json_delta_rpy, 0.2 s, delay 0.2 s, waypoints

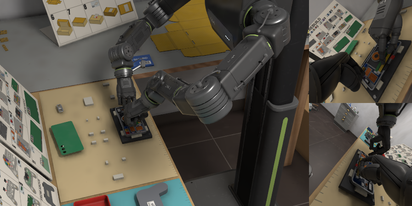R 420 -52 20, 2 14 -99, 11 98 14, 0, tips 28 66 80, 24 93 102, 5 34 54, -8 32 50, -18 32 46. L 438 61 47, 0 0 -100, -94 35 0, 0, tips 18 -37 67, 15 -39 104, 5 -37 63, -9 -33 56, -19 -32 50. Base. Camera 749 1248 1084, -24 -75 -61, -95 31 0

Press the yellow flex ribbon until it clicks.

{"right": {"position": {"x": -1.3, "y": -1.2, "z": -0.6}, "rotation": {"roll": 0.0, "pitch": 0.1, "yaw": 1.1}, "thumb": {"thumb_x": 0.4, "thumb_y": 0.4, "thumb_z": -0.1}, "index": {"index_x": 0.0, "index_y": 0.6, "index_z": -0.2}, "middle": {"middle_x": 0.0, "middle_y": 0.0, "middle_z": -0.1}, "ring": {"ring_x": 0.0, "ring_y": 0.0, "ring_z": -0.1}, "little": {"little_x": -0.4, "little_y": -0.5, "little_z": 0.8}}, "left": {"position": {"x": 0.0, "y": -0.4, "z": -0.3}, "rotation": {"roll": 0.0, "pitch": 0.5, "yaw": 0.0}, "thumb": {"thumb_x": 0.0, "thumb_y": -0.2, "thumb_z": -0.1}, "index": {"index_x": 0.1, "index_y": -0.7, "index_z": -0.2}, "middle": {"middle_x": 0.1, "middle_y": 0.5, "middle_z": 0.0}, "ring": {"ring_x": 0.0, "ring_y": 0.0, "ring_z": -0.1}, "little": {"little_x": 0.0, "little_y": 0.0, "little_z": -0.1}}, "base": {"forward": 0.0, "left": -0.3, "turn_left": 0.0}}
